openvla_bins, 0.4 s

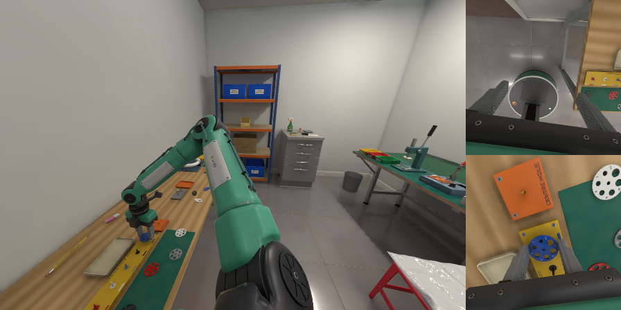R -367 336 656, 0 94 34, 97 9 -24, 47. L -504 235 138, 0 94 34, 25 -33 91, 110. Camera 584, 0 -94 -34

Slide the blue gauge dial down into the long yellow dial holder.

128 134 131 128 128 128 86 128 128 128 128 128 128 255
